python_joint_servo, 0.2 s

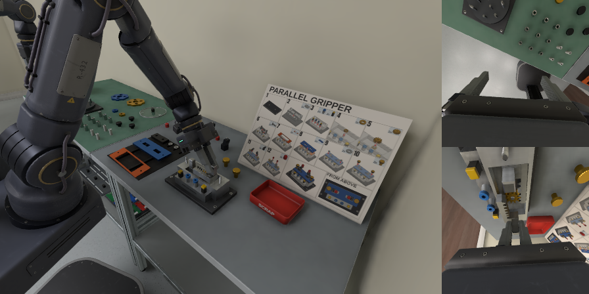R joints 13 18 -11 118 -66 57 -46, 313 -471 95, -20 -54 -82, 94 -34 0, 13. L joints -1 12 -3 93 -20 74 3, 434 296 230, 0 0 -100, 0 -100 0, 110. Torso joints 527. Base. Camera -172 -666 494, 80 28 -53, 35 -94 4
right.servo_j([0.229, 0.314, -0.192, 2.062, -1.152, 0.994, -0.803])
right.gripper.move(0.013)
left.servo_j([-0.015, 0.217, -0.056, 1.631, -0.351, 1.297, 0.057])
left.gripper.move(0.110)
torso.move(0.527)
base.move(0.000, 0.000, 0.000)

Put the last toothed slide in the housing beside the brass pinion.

right.servo_j([0.228, 0.330, -0.194, 2.065, -1.164, 0.989, -0.781])
right.gripper.move(0.000)
